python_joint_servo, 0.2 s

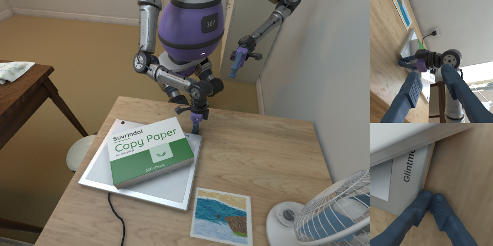R joints 29 30 -24 80 25 -92 -27, 550 -376 637, 15 -17 -97, -65 73 -23, 0. L joints 72 21 -109 101 130 29 33, 476 -116 810, 47 -88 -10, 4 -9 99, 29. Torso joints 116. Camera 891 -687 1298, -49 36 -80, 58 82 1
right.servo_j([0.512, 0.515, -0.412, 1.404, 0.439, -1.613, -0.479])
right.gripper.move(0.000)
left.servo_j([1.259, 0.370, -1.905, 1.771, 2.276, 0.501, 0.569])
left.gripper.move(0.029)
torso.move(0.116)

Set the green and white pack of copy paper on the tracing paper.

right.servo_j([0.550, 0.514, -0.404, 1.319, 0.427, -1.579, -0.495])
left.servo_j([1.259, 0.366, -1.905, 1.766, 2.278, 0.498, 0.570])
